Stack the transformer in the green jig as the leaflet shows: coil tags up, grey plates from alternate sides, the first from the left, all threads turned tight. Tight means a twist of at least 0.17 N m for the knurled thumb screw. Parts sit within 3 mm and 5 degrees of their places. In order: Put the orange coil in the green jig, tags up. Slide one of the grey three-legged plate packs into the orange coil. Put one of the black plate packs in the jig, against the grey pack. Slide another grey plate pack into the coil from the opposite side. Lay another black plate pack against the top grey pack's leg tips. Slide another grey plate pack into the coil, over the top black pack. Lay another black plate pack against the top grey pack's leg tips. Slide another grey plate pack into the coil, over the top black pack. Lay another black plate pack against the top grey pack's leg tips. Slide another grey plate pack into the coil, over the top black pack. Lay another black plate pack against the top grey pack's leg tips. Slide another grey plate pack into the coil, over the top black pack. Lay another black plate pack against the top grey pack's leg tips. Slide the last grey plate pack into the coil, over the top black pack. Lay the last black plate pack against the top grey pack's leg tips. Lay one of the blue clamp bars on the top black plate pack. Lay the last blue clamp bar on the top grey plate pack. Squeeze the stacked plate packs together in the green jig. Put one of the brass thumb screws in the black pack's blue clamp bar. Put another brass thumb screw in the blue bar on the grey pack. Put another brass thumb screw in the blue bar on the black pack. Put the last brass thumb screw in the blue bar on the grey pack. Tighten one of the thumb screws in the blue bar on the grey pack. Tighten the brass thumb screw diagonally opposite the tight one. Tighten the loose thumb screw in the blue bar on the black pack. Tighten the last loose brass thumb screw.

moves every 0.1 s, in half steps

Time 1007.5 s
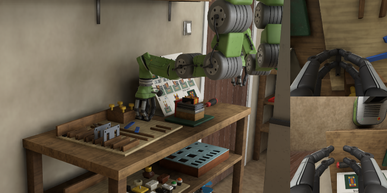C513 R628601777500600500441500420022t519481647i518519646m482519647r482481646e632566705 L505629702500600500440500420001t519507645i518490645m482490645r482510646e548559638

L501482497t500493497i500513494m500512495r500487494
L502470499t500492496i500514493m500514494r500485493
L509456500t500491496i500515493m500515493r500484492
L522446500i500517492m500516492r500483491
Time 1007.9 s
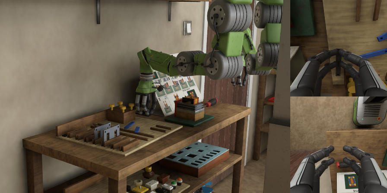C513 R628601777500600500441500420022t519481647i518519646m482519647r482481646e632566705 L507622702500600500440500420001t519507645i518490645m482490645r482510646e549557638

L539440505t500490495i500518492m500517492r500481491
L556438507t500489494i500519490m500518491r500480490
L571440511499500498500t500488494i500520490m500519490r500479489
L581446513t500487493i500521489m500520489r500478488
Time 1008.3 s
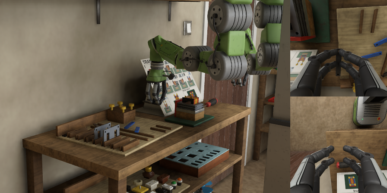C513 R628601777500600500441500420022t519481647i518519646m482519647r482481646e632566705 L520609705500600500440500420001t519507645i518491645m482490645r482510646e555552636

L588450513t500486493i500522488m500522489r500477488
L592452513498500496500t500485492i500523487m500523488r500475487
L592454513i500525486m500524486r500474485
L592458513t500484491i500526485m500525485r500473484
